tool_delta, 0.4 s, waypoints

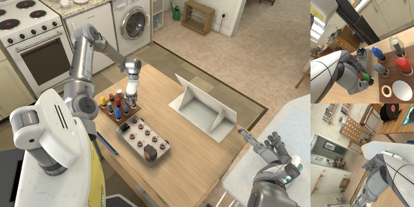R 305 512 318, -16 10 98, 89 44 10, 104, tips 9 -10 133, 25 112 135, 7 113 135, -11 113 131. L -128 997 857, 14 99 -3, 23 -1 97, 19, tips 16 -34 134, 26 -69 135, 7 -69 135, -11 -46 60. Camera 1116, 1 76 64, 100 -1 0

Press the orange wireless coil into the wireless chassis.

R500499500499500500500 L482462496506501535486t503468486i497517494m499516493r500499500
